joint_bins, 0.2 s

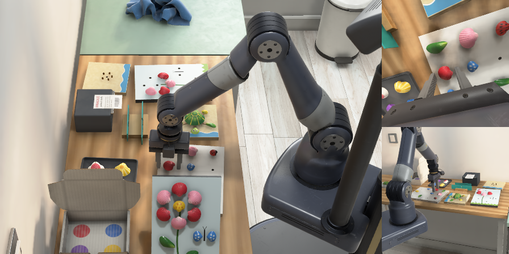R joints -31 39 94 -1 47 -87, 436 220 831, 2 -1 -100, -88 -47 -1, 47. Torso joints 445. Camera -189 1253 2230, 33 -61 -72, -86 -51 4

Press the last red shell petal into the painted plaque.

128 128 128 128 128 128 109 128
